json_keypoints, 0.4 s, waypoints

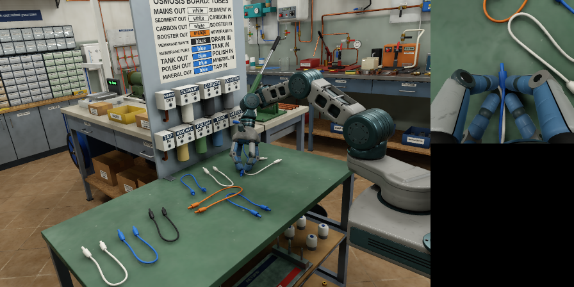R 617 60 24, -22 47 -85, 90 -23 -37, 20, tips 0 -20 158, 19 0 157, 0 19 157, -19 0 156. Base. Camera -133 903 538, 69 -64 -34, -70 -71 -8
{"arm": {"points": [644.1, 3.7, 125.8, 599.4, 65.0, 30.8, 635.1, 55.7, 16.3], "thumb": [0.0, -19.9, 157.6], "index": [19.0, 0.0, 157.4], "middle": [0.0, 18.7, 156.7], "ring": [-19.2, 0.0, 156.4]}, "base": [0.0, 0.0, 0.000]}

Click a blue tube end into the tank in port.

{"arm": {"points": [646.0, 1.9, 122.7, 606.9, 61.6, 25.3, 631.1, 55.3, 15.5], "thumb": [0.0, -12.0, 157.6], "index": [11.1, 0.0, 157.5], "middle": [0.0, 12.5, 157.7], "ring": [-14.2, 0.0, 157.3]}, "base": [0.1, 0.0, 0.000]}
